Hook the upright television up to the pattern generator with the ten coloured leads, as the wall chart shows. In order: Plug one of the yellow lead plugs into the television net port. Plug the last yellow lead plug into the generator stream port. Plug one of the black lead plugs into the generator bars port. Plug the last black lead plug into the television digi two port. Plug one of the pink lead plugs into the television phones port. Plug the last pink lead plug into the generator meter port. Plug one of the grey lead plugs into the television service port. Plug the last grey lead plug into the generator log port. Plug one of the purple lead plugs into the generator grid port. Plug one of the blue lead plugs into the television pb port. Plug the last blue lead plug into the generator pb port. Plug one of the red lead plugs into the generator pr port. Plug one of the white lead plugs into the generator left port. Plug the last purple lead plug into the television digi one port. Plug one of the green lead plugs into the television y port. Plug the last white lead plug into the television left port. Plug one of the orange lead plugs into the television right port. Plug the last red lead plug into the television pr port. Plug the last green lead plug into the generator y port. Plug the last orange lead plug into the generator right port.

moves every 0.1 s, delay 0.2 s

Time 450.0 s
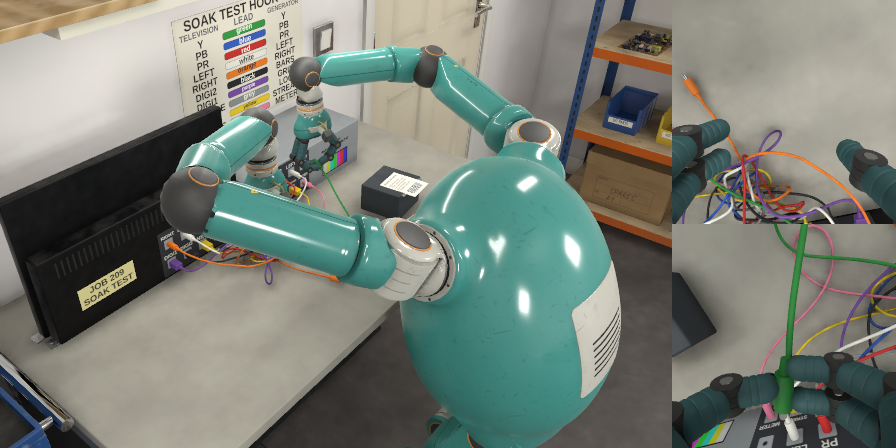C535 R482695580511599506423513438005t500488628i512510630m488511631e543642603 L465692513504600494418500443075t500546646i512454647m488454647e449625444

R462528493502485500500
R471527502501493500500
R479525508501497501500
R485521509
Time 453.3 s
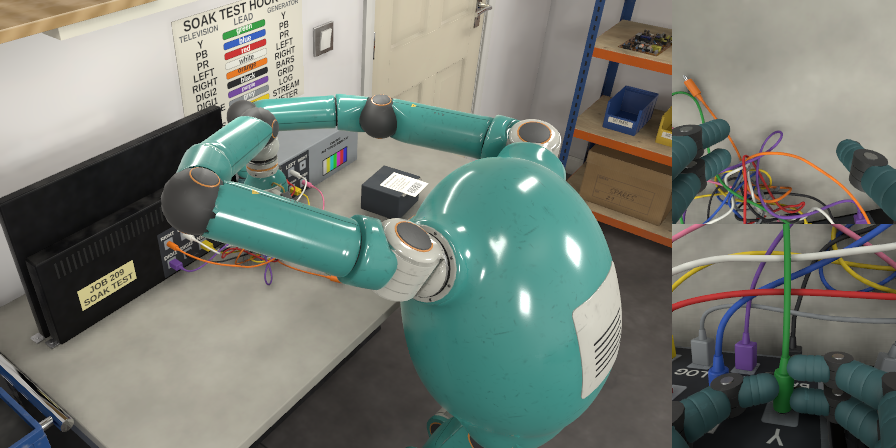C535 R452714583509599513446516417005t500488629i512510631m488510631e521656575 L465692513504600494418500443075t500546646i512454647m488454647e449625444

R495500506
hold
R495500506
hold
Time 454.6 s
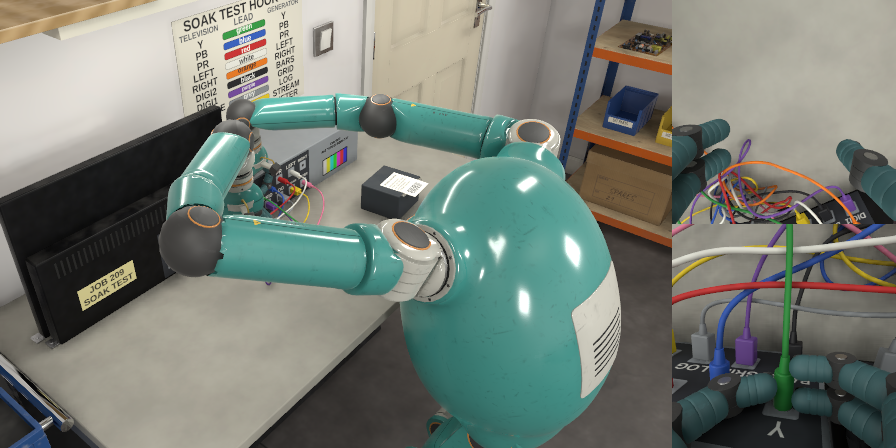C535 R452713583509599513447516417012t500485629i512514630m488514630e522655576 L451690496500600500403500474075t500546646i512454647m488454647e453629421

R525492481499514500500i500506500m500505500e516489529 L482498478502513501500
R525491478498527501500i500502500e514489522 L486497483502510501500
R524493476498535501500e513492518 L491498490
R522494476498539501500e512495516 L497500497500502500500
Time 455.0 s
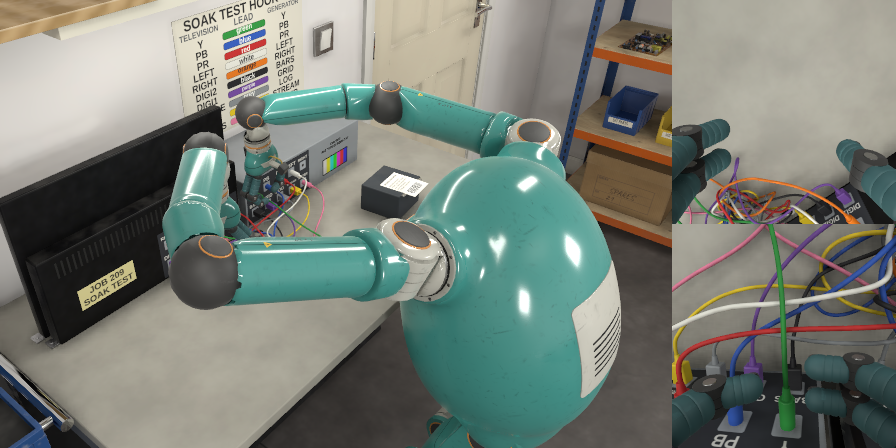C535 R461709576510599511431515429026t500478629i512521630m488521630e528650587 L443689486500600505400500493075t500546646i512454647m488454647e459632411

R521496477498540501500 L500501500
R520496477499540502500
R520497475499540502500
R519498475499539502500e510495511
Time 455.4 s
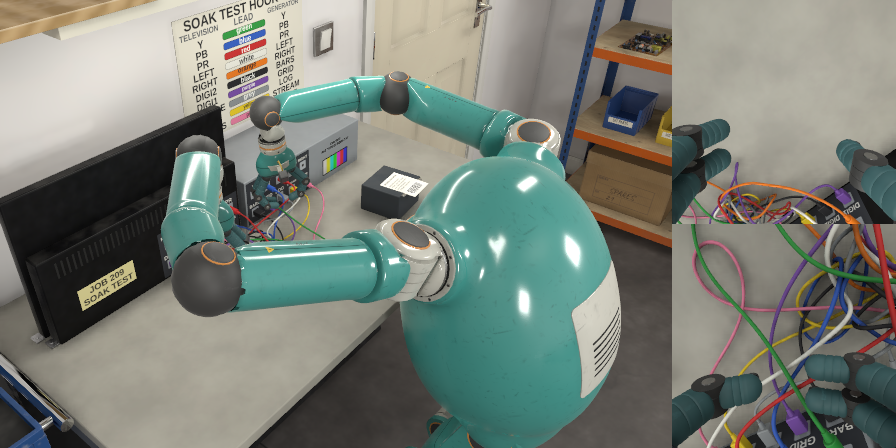C535 R470707565511599503403512478026t500478629i512521630m488521630e533648594 L443688485500600505400500495075t500546646i512454647m488454647e459632410

R518499475499540502500e509493509
R517499474500540502500
R517500474500540501500
R517500474500540501500
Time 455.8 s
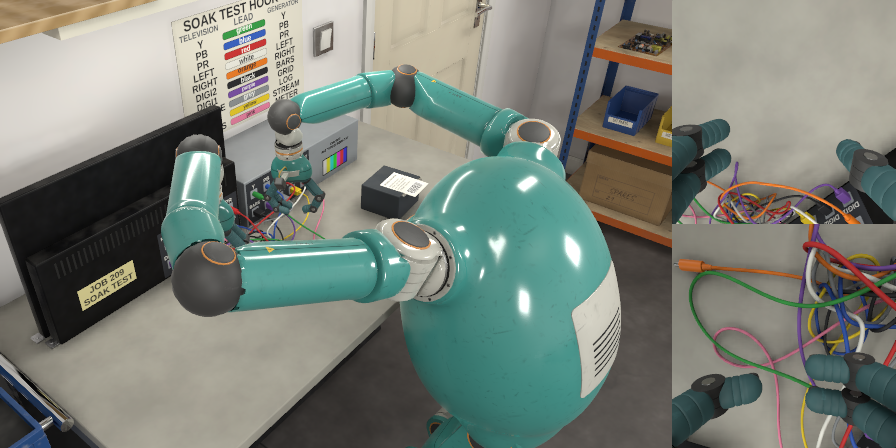C535 R479707554507600497407508535026t500478629i512521630m488521630e537646598 L443688485500600505400500495075t500546646i512454647m488454647e459632410

R518500473501540502500
R518500474501540501500e502488499
R517502474501540501500
R517504474501540501500
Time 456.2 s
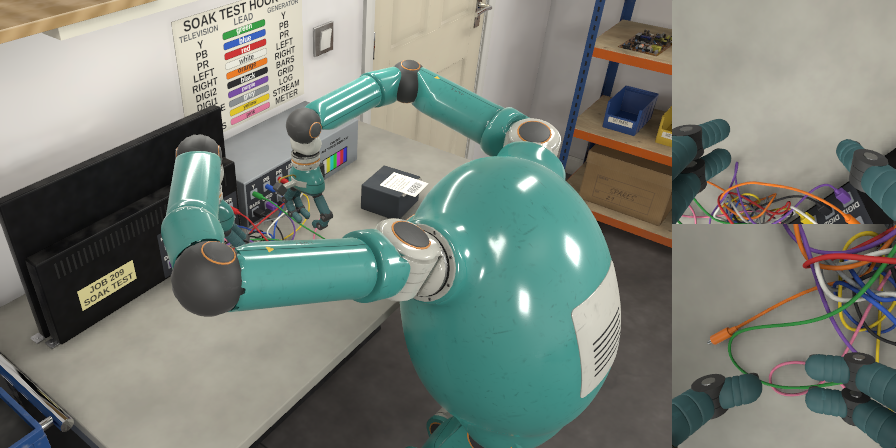C535 R486707543503600496441505581026t500478629i512521630m488521630e538643598 L443689485500600505400500495075t500546646i512454647m488454647e459632410

R516509475501540500500
R515514477501540500500
R511521483501540500500e492499490
R509525486501538499500e491491486
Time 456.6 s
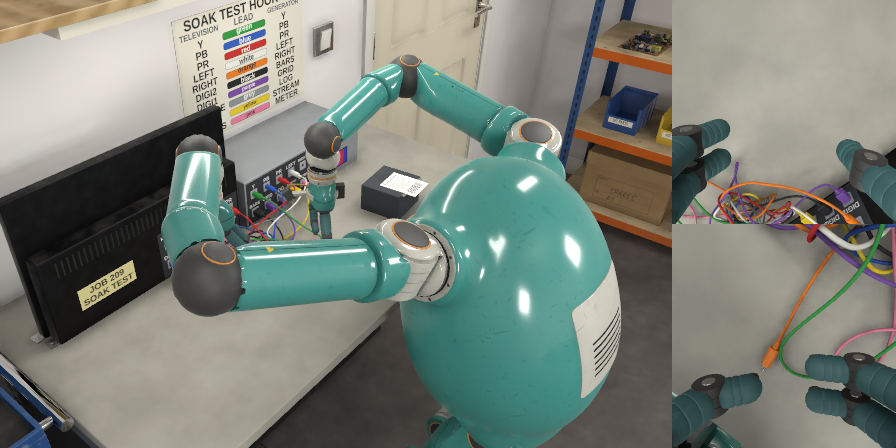C535 R493711533500600498496502600026t500478629i512521630m488521630e536640595 L443688485500600505400500495075t500546646i512454647m488454647e459632410

R505525491501526499500e493460472
R502522496501514499500e495446462
R499513500500507501500e498458467
R499508501e499484485
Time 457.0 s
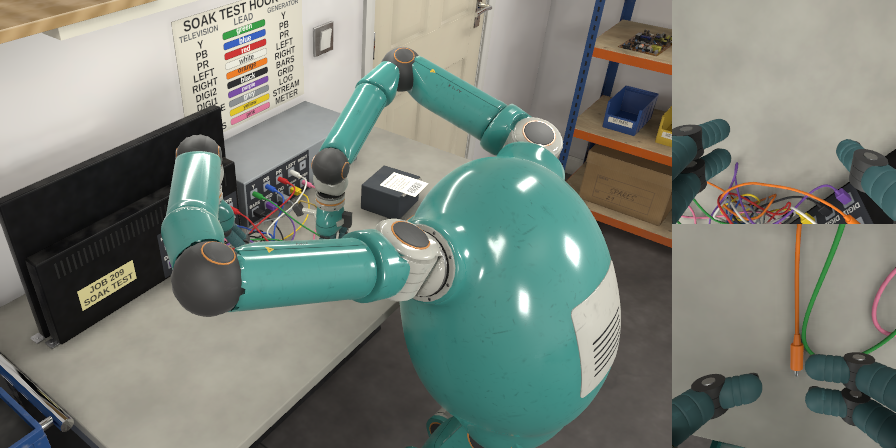C535 R496721529500600500535499594026t500478629i512521630m488521630e533627584 L443688485500600505400500495075t500546646i512454647m488454647e459632410

hold
R499498501500500500500
hold
hold
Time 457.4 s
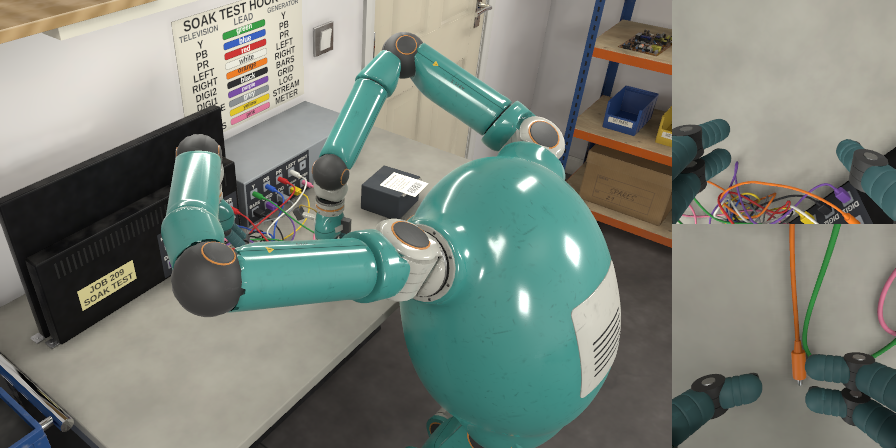C535 R496723530500600500538500593026t500478629i512521630m488521630e533623580 L443688485500600505400500495075t500546646i512454647m488454647e459632410

hold
R508508500503499498500t500504500i500496500m500497500e496493486
R516516499506499496500t500503500i500499500m500499500e492486471
R519518499508498495500t500503500i500497500m500497500e491484463
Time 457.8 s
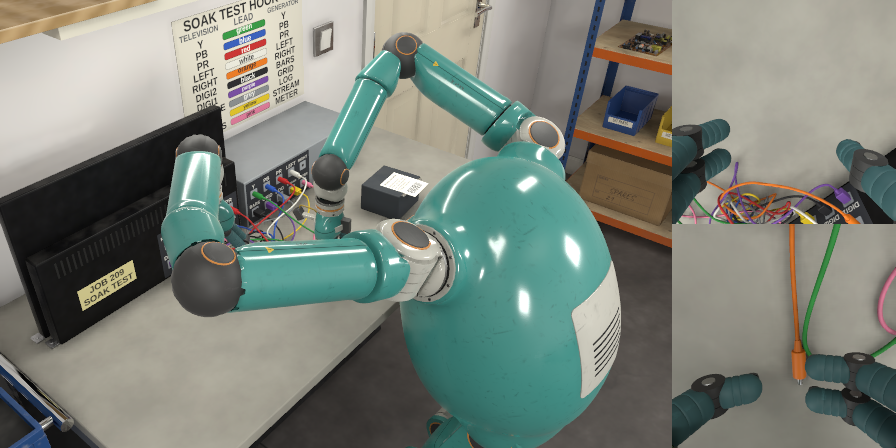C535 R497724530501600502537498593025t500478629i512520631m488520630e532622578 L443689485500600505400500495075t500546646i512454647m488454647e459632410

R518517500507498496500m500499500e493487463 Le501497500
R512517500504499498500t500504498i500496498m500497499e493495471
R505516500t500500499i500499500m500499500e494502484
R499509500t500503499i500497499m500497499e496503491
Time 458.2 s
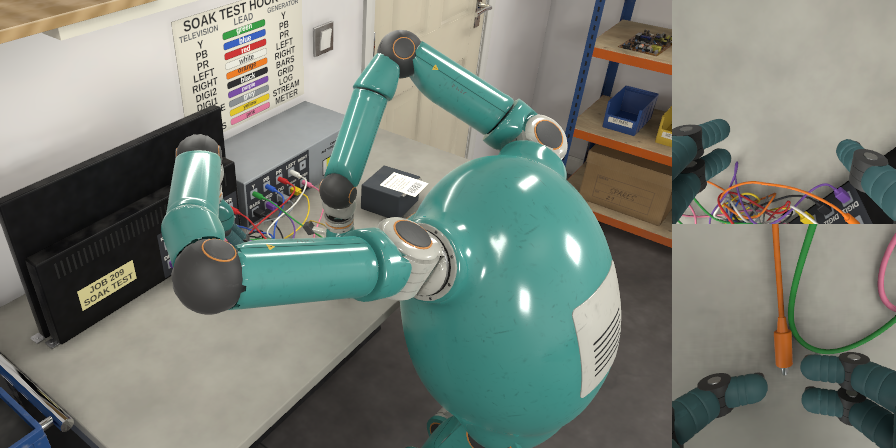C535 R504732530507599511535487593019t500482629i512517630m488518630e529617563 L443689485500600504400500495075t500546646i512454647m488454647e459631410

R499507499500501500500t500499501i500500501m500500501e497501491
R498504494500508499500t500502500i500498500m500498500e497496477
R494501489500515500500t500500501i500500501m500500501e498492466
R491500485500520500500t500503499i500497499m500497499e499492462
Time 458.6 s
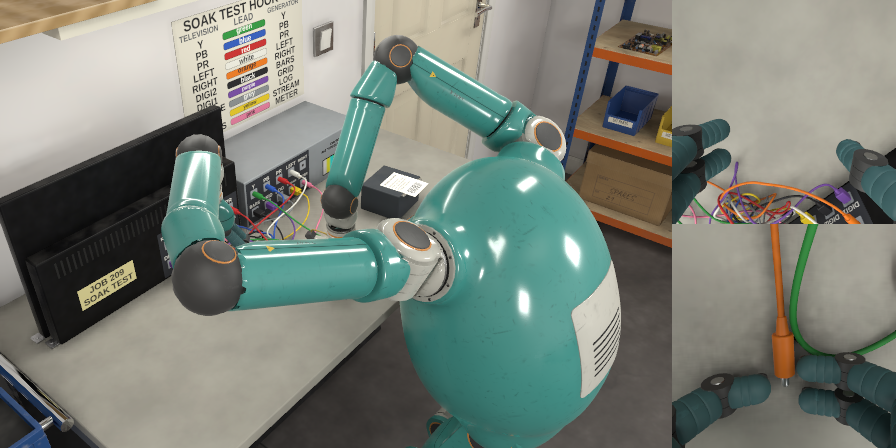C535 R504735529507599511539487591016t500483628i512516630m488517630e527617557 L443688485500600505400500495075t500546646i512454647m488454647e459631410

R490500485500522500500t500499501i500500501m500500501e499496465
R488500486500523500500t500499501e500498468
R488500489499521500500e500500474
R489500497499513500500i500501500e499502487
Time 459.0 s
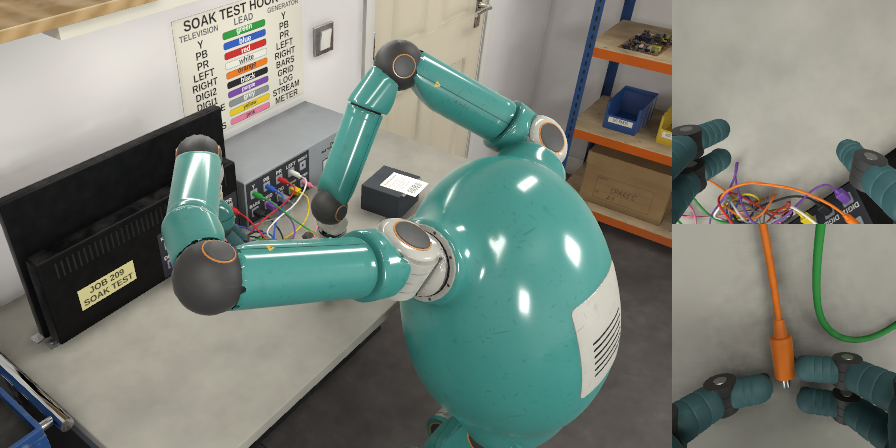C535 R499735523510599509566487574015t500484629i512515631m488516631e527614542 L443688485500600505400500495075t500546646i512454647m488454647e459631410

R490500506
R492502510
R492501511e497505512
R494501507e498504509
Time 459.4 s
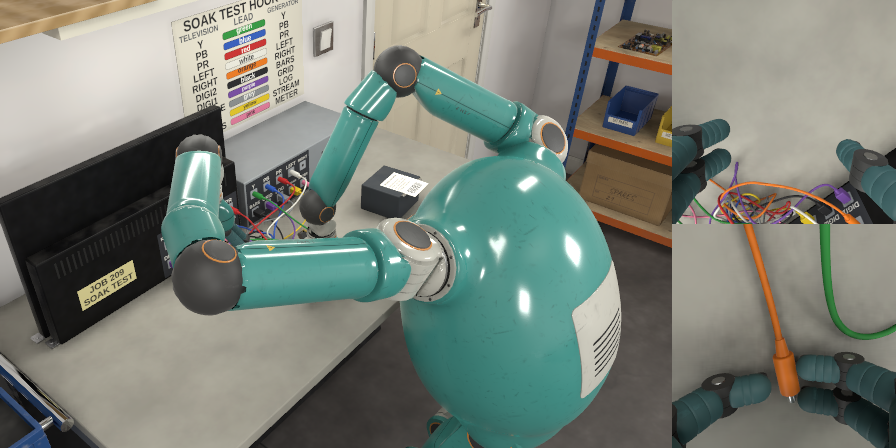C535 R495735524511599507574487566015t500483629i512516631m488516631e527615541 L443689485500600505400500495075t500546646i512454647m488454647e459631410

Rt500499501e499502504
hold
hold
Rt500499501
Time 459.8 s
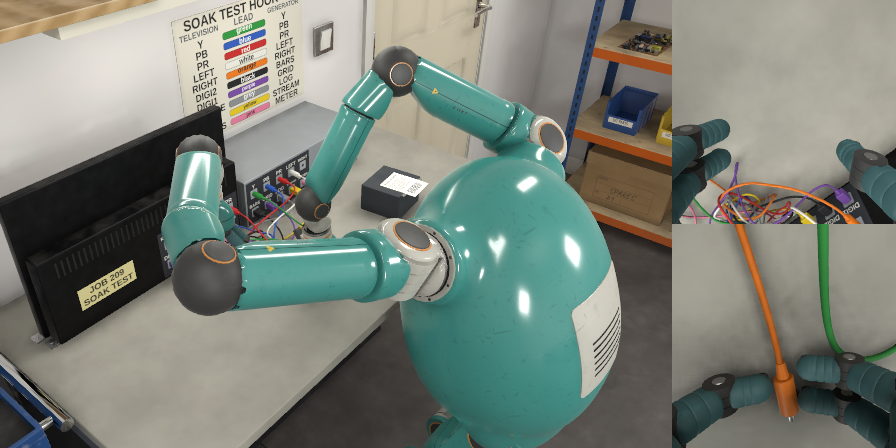C535 R494735526511599507574488566015t500483629i512516631m488516631e526616543 L443688485500600505400500495075t500546646i512454647m488454647e459631410

hold
R501501500500496500500
R501502500501489500500t500498502
R501502499501487499500t500504501i500495500m500495500
R502502499
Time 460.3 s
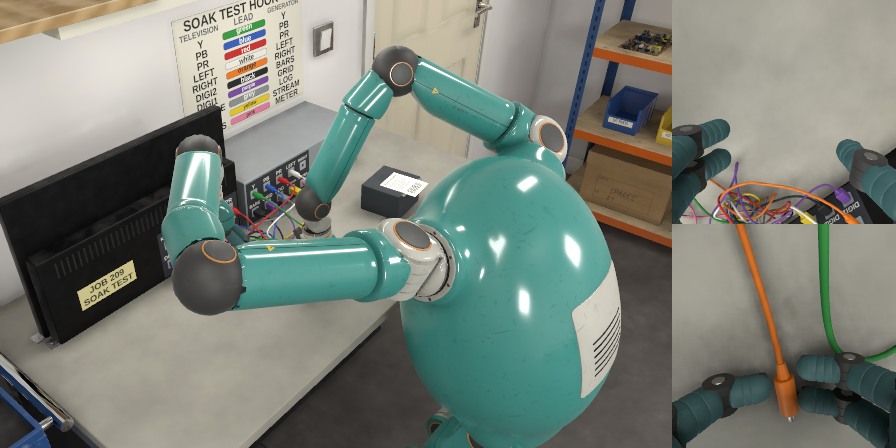C535 R494735526510599507572488568015t500483629i512516631m488516631e526616543 L443689485500600505400500495075t500546646i512454647m488454647e459631410

Rt500504501i500495500m500494500
R502502500500499500500t500498501i500495500m500500499
Ri500495500m500500499
Rt500501499i500498498m500496498
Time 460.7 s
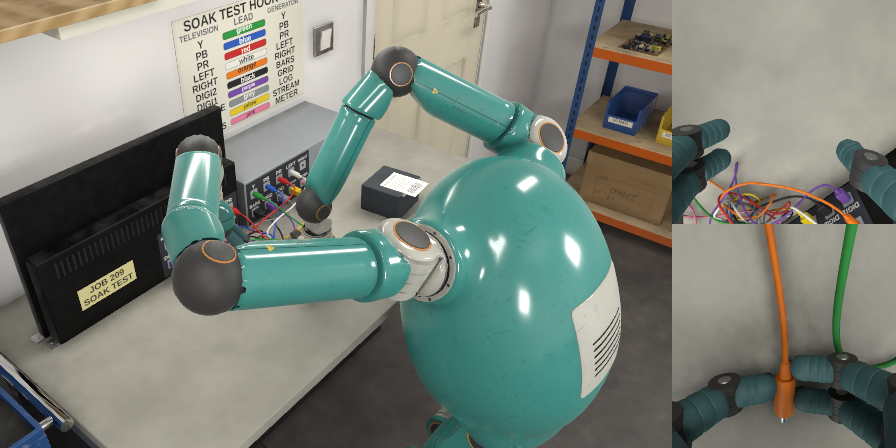C535 R494735525510599509564487576008t500487629i512512631m488512632e526617543 L443689485500600505400500495075t500546646i512454647m488454647e459631410

Rt500504498i500497497m500494497
Rt500507497i500495497m500492497
Ri500495497
hold
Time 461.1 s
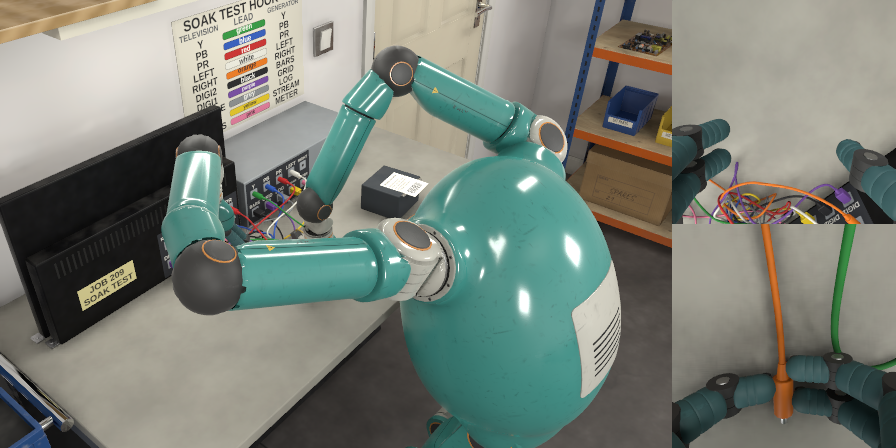C535 R494735526510599509564487576007t500487628i512509630m488511630e526617543 L443689485500600505400500495075t500546646i512454647m488454647e459631410

Rm500493497
Rt500506497
hold
R503497499t500510495i500492496m500490495
R506490498499498499500t500512494i500490495m500488494
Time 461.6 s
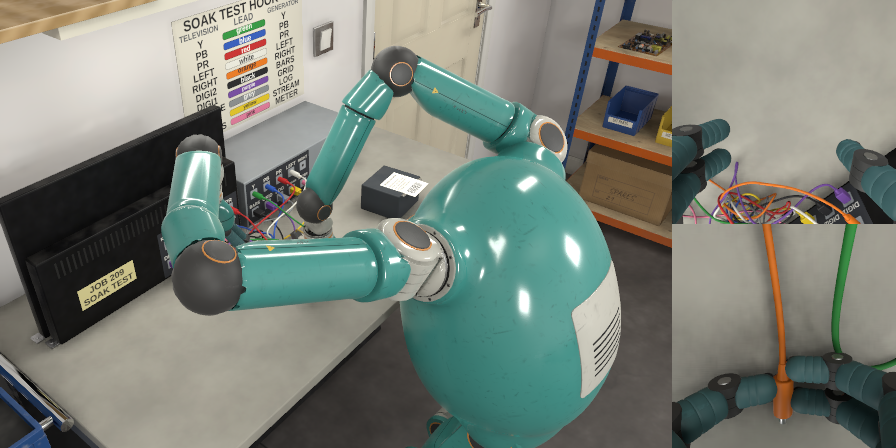C535 R494735526510599509564487576006t500487628i512509630m488511630e526617543 L443688485500600505400500495075t500546646i512454647m488454647e459631410

R511482499497494497500t500512493
R517475501494489494500t500513493e510488532
R521471504492486492500i500490494m500488493e512490543
R525471509492484491500e514491542
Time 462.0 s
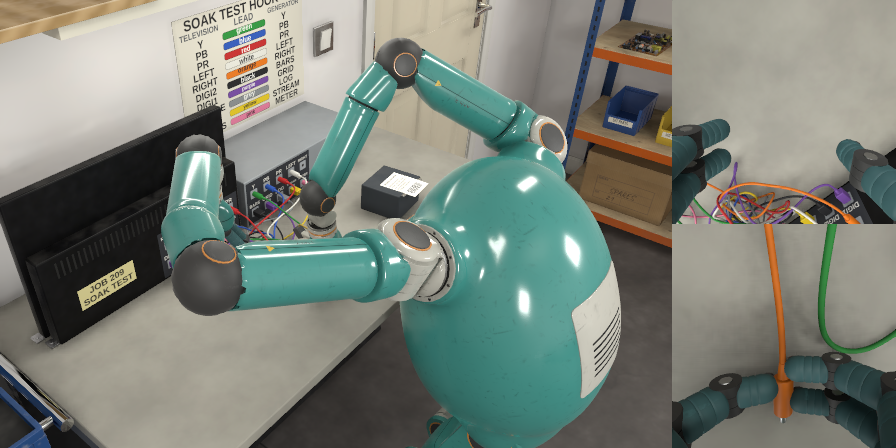C535 R499728525514599505556488582005t500488628i512509630m488510631e529612550 L443688485500600505400500495075t500546646i512454647m488454647e459631410

R527472513493483490500e515492537
R528474513494483490500
R527477518495483492500e516497533
R525481525498484495500e519498536
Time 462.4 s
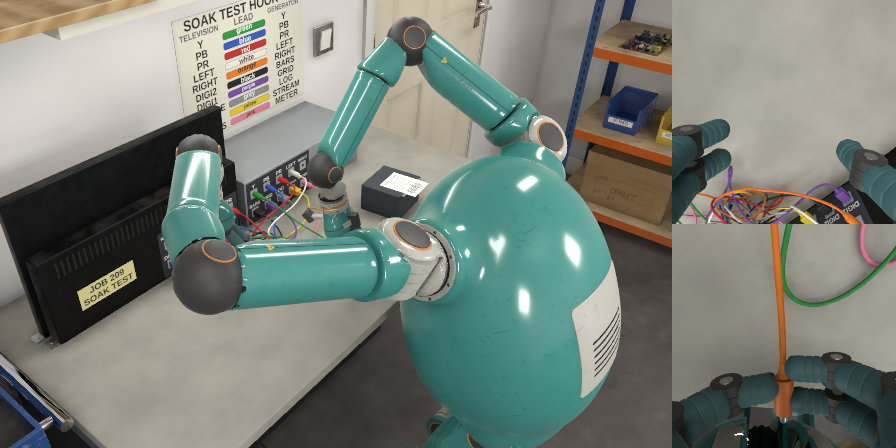C535 R510716530527596499533491594004t500488629i512509630m488511631e535608566 L443688485500600505400500495075t500546646i512454647m488454647e459631410

R522485532500484498500
R520487535500483500500
R518489536500482500500
R515490538500482500500
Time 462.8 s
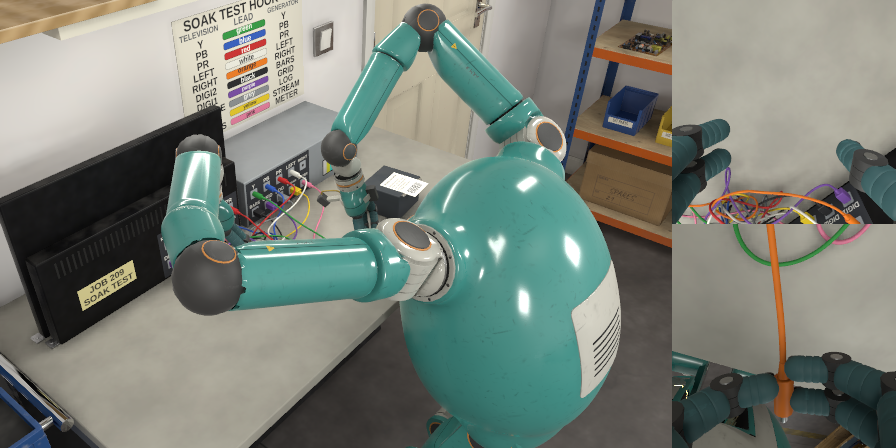C535 R520709542530595504509493599004t500488629i512509630m488511631e545606580 L443688485500600505400500495075t500546646i512454647m488454647e459631410

R510492540500483500500
R507494542500483499500e523499521
R503496542500483499500
R499497542500482500500
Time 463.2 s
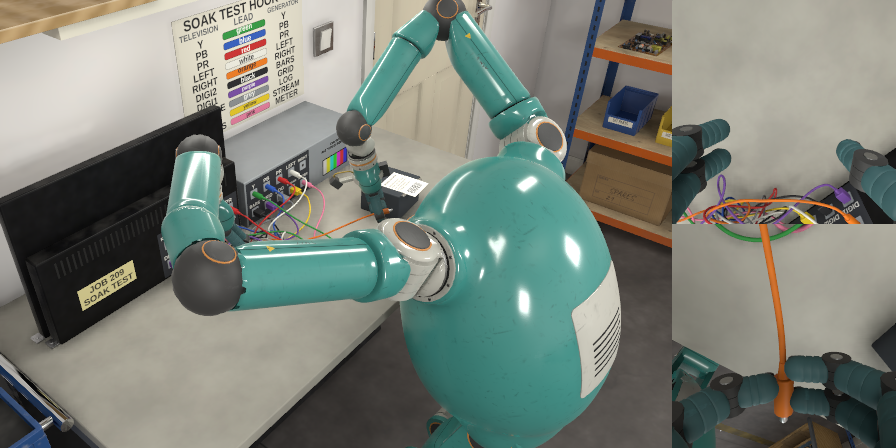C535 R524705560528595511483494598004t500488629i512509630m488511631e556605591 L443688485500600505400500495075t500546646i512454647m488454647e459631410

R496498542500482500500
R493498542500482500500
R491499539501483500500
R490499535501485500500e508504508
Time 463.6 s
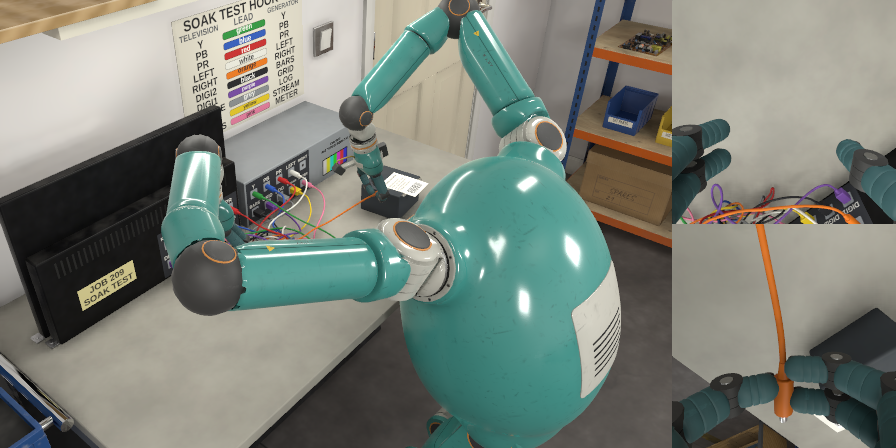C535 R523704577525595517457495590004t500488629i512509630m488511631e563608599 L443689485500600505400500495075t500546646i512454647m488454647e459631410

R490500529500488500500
R491500524500491500500
R495500516500494500500
R498499507
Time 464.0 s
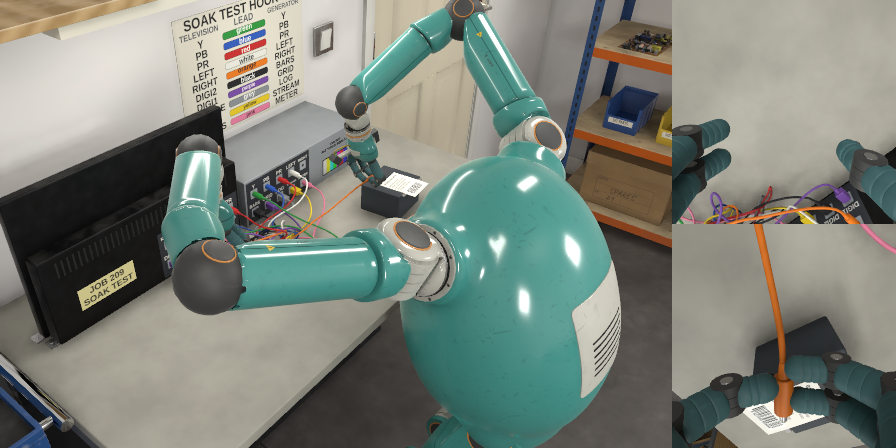C535 R518704590521595521441495581004t500488629i512509630m488511631e566611603 L443689485500600505400500495075t500546646i512454647m488454647e459631410

hold
hold
hold
R498501510500494501500
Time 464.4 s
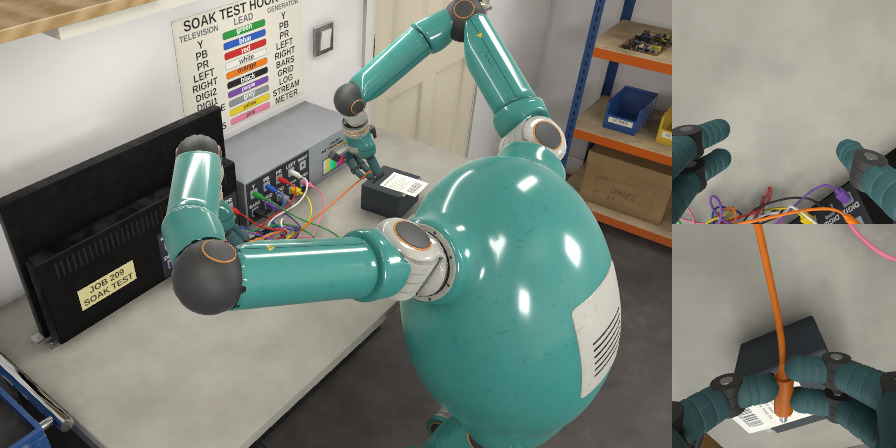C535 R518704592521595521439495579004t500488629i512509630m488511631e567611603 L443688485500600505400500495075t500546646i512454647m488454647e459631410

R496501519500486502500
R495500523499476503500
R493500523498468505500
R491501522497464505500e525508514
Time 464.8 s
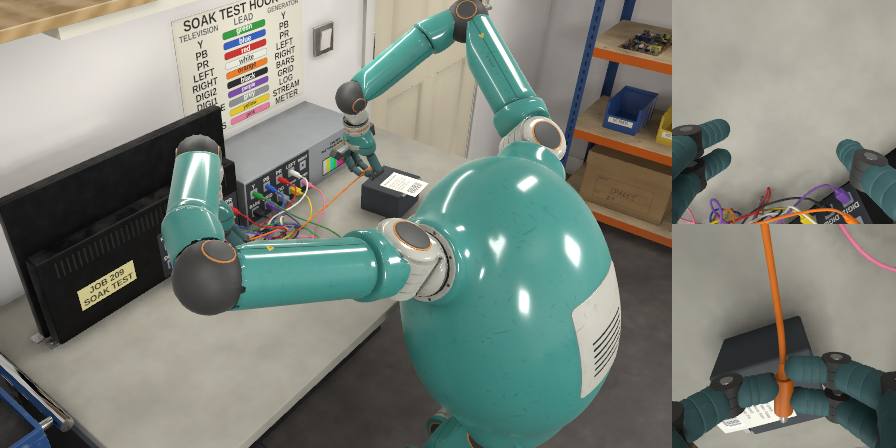C535 R516704598514596524425494566004t500488629i512509630m488511631e571613606 L443689485500600505400500495075t500546646i512454647m488454647e459631410

R490501521496464504500e523508512
R487501518496463504500
R484502515495463504500
R481502511495463503500
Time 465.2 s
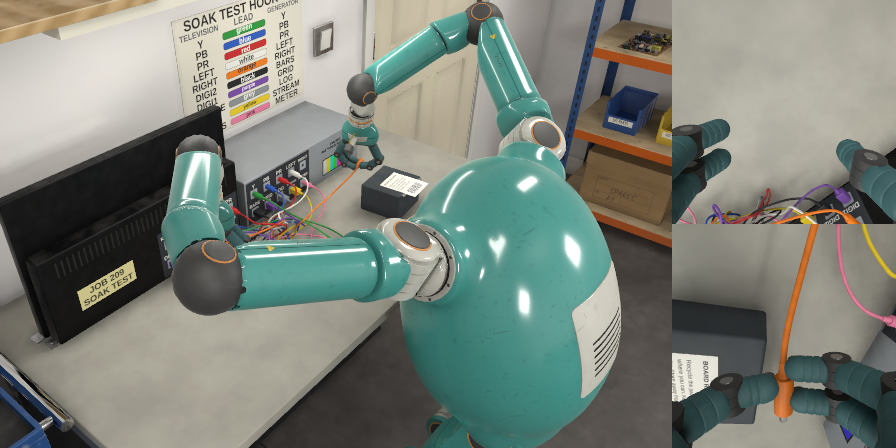C535 R511705607495598520402491519004t500488629i512509630m488510631e580617612 L443688485500600505400500495075t500546646i512454647m488454647e459631410

R479503508495463501500
R478504506495463500500e493515506
R478506505494463500500e488516505
R479507504494463500500e484517504
